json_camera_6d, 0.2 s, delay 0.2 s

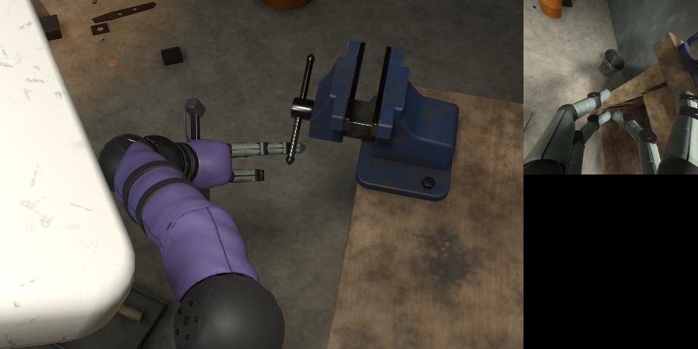R -20 -16 1142, 58 -2 81, 81 -4 -58, 88, tips 18 -8 147, 18 96 135, -18 8 147, -18 -8 147. Camera 1740, 1 -59 -81
{"arm": {"position": [-0.020, -0.016, 1.142], "rotation": [-0.041, -0.999, 0.008, 0.813, -0.038, -0.582], "gripper": 0.088, "thumb": [0.018, -0.008, 0.147], "index": [0.018, 0.096, 0.135], "middle": [-0.018, 0.008, 0.147], "ring": [-0.018, -0.008, 0.147]}}

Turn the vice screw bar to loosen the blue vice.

{"arm": {"position": [-0.014, -0.083, 1.089], "rotation": [-0.026, -1.000, 0.000, 0.809, -0.021, -0.587], "gripper": 0.093, "thumb": [0.018, -0.008, 0.146], "index": [0.018, 0.106, 0.126], "middle": [-0.018, 0.008, 0.147], "ring": [-0.018, -0.008, 0.147]}}
